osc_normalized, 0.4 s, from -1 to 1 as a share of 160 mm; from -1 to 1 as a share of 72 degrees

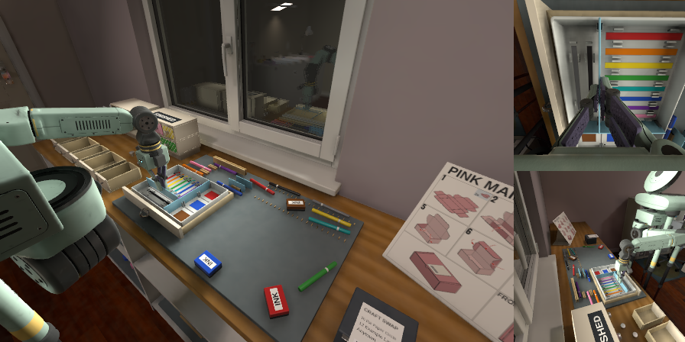R 537 285 71, 0 2 -100, 100 0 0, 2. Base. Camera 207 -396 563, 67 51 -54, 61 -79 0

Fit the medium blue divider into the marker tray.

[0.004, 0.000, -0.042, 0.000, 0.000, 0.003, 1.00, 0.000, 0.000, 0.000]
